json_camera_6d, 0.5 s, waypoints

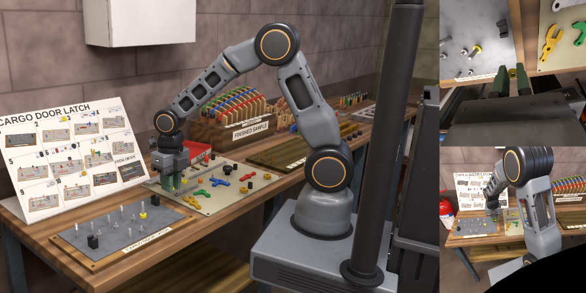R -136 107 1116, -3 94 33, 65 -23 72, 17. Base. Camera 562, 3 -94 -33
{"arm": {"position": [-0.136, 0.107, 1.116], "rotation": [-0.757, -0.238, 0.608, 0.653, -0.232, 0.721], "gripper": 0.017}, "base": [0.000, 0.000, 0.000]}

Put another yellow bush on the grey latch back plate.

{"arm": {"position": [-0.276, 0.139, 1.047], "rotation": [-0.757, -0.241, 0.607, 0.652, -0.227, 0.723], "gripper": 0.000}, "base": [0.000, 0.000, 0.000]}
